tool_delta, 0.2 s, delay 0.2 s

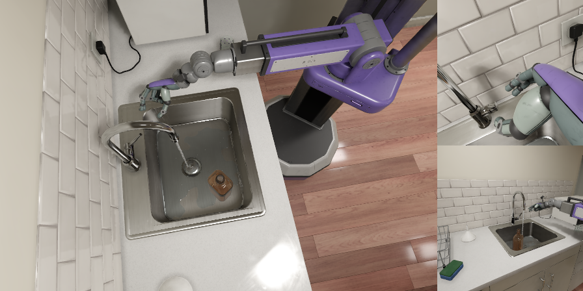R -232 826 404, -35 55 -76, -91 1 42, 50, tips 15 15 122, 24 80 123, 6 81 123, -9 31 79, -18 32 70. Camera 1911, -1 95 32, 100 1 0

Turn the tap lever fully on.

done
